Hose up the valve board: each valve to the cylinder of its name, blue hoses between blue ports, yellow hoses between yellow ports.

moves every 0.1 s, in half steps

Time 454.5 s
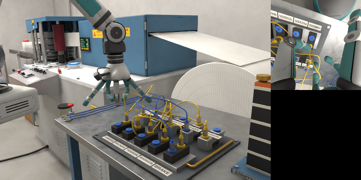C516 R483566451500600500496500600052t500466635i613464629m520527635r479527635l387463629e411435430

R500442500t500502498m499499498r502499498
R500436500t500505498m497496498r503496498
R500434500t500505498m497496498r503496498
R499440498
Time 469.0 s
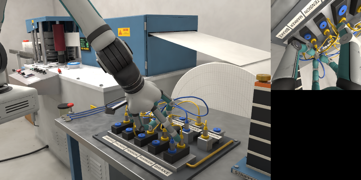C516 R516569408545581538562441552020t500482632i589471645m511514632r489514632l410471645e424441407

R498528501
R498538501
R498542501
R500536500
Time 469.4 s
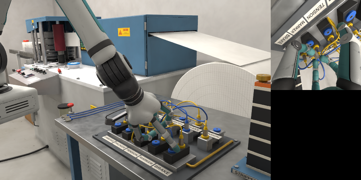C516 R515577408545581538561441552020t500482632i590471644m511514632r489514632l410471645e429445405

R500526500
R500516500
R498512501
R497508499
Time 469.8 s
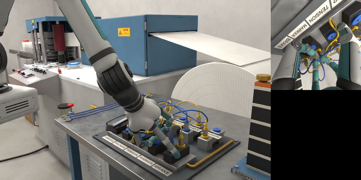C516 R516581408545581538561441552020t500482632i590471644m511514632r489514632l410471645e432447404

R496506500
R496506500
R496506500
R495506498
